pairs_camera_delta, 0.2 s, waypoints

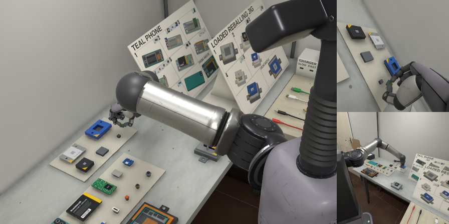R -149 45 1338, 6 79 61, -95 -14 27, 3, tips 15 26 90, 15 48 92, 6 36 57, -8 35 51. Base. Camera 900, -6 -79 -61

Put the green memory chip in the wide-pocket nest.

position x=+32 y=-7 z=-16 rotation rx=-1.0 ry=-15.7 rz=-12.2 grip=-3 thumb thumb_x=-1 thumb_y=+4 thumb_z=-1 index index_x=+1 index_y=-2 index_z=-2 middle middle_x=+0 middle_y=+0 middle_z=+0 ring ring_x=+0 ring_y=+0 ring_z=+0 | base forward=+0 left=+0 turn_left=+0.0
